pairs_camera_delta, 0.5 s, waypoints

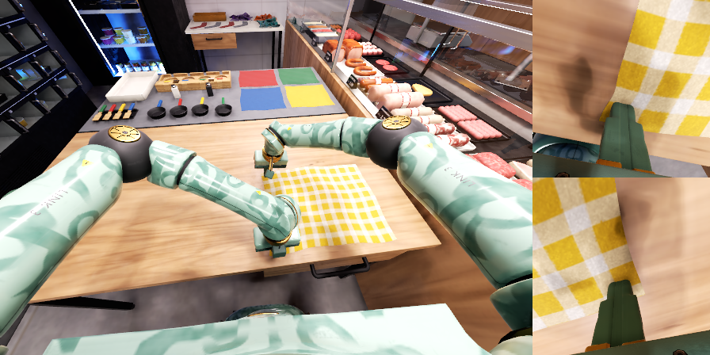R 2 -15 696, -14 50 85, -98 2 -17, 0. L 26 210 521, 1 63 78, 99 -11 8, 0. Base. Head -4 52. Camera 1352, 0 -62 -78

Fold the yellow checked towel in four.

R: position x=-12 y=+2 z=-1 rotation rx=+0.2 ry=-0.5 rz=+0.9 | L: position x=-12 y=+1 z=+0 rotation rx=-0.3 ry=-0.3 rz=-0.2
